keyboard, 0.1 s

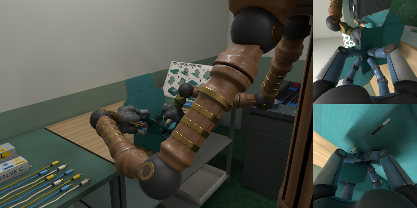R 30 624 1340, -42 88 20, -56 -8 -83, 4, tips 0 -20 172, 11 -11 169, -1 4 174, -10 -5 178. L -67 468 1116, 53 34 78, 45 67 -59, 25, tips 0 25 175, 21 -2 175, 2 -21 175, -20 5 172. Base. Camera 642, 0 33 94, 100 1 0

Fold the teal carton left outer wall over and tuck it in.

R> x4 L> a1 s1 x1 thumb 0 7 2 index 9 1 3 middle 0 -8 3 ring -8 -1 3
